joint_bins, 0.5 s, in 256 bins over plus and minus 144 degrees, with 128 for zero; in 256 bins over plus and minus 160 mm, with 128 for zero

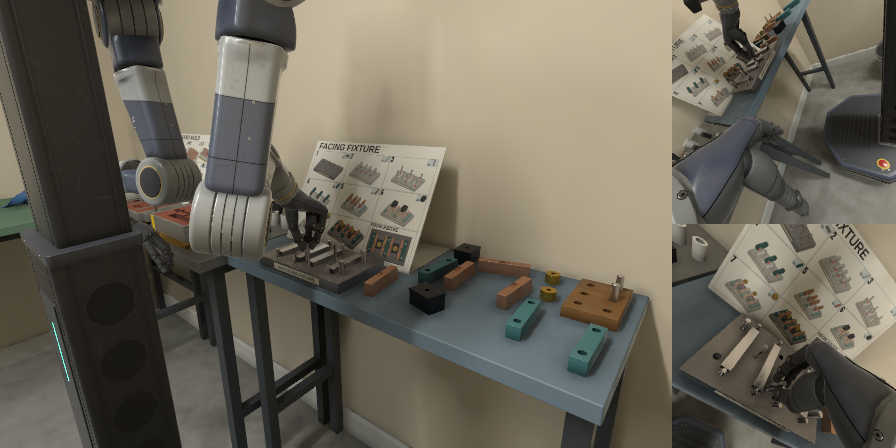R joints 12 -13 -61 99 -41 -70 52, 314 20 891, 0 -3 -100, 100 1 0, 3, tips 15 37 124, 24 55 126, 6 55 125, -10 43 55, -22 42 50. L joints 78 -13 30 93 24 -115 -151, 52 322 837, 0 0 -100, -70 71 0, 96, tips 15 12 123, 21 -106 124, 4 -106 125, -13 -107 122, -28 -104 102. Torso joints 735. Base. Camera -251 -640 1203, 68 67 -30, 69 -72 -4

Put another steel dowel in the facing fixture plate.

128 128 128 127 128 129 128 0 128 128 128 128 128 128 128 128 128 128 128 128 128 128 128 128 128 128 128 128 128 128 255 128 128 128 128 128 128 128 128 128 128 128 128 128 128 128 128 128 128 128
